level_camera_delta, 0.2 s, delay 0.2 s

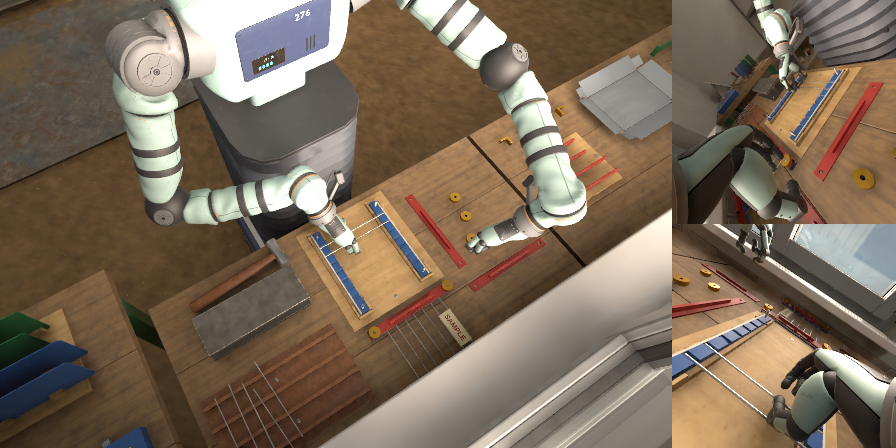R 32 981 416, 22 97 12, 52 -1 -85, 4, tips 14 27 90, 15 52 92, 6 36 61. L 320 903 372, 0 100 0, 94 0 33, 19, tips 14 -17 91, 14 -61 92, 5 -36 62. Base. Camera 1001, 0 90 43, 100 0 0

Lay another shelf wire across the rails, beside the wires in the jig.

R493426485500508500501t500499500i500500500m500500500 L500500500500500500499t500501500i500500500m500500500 B500500500
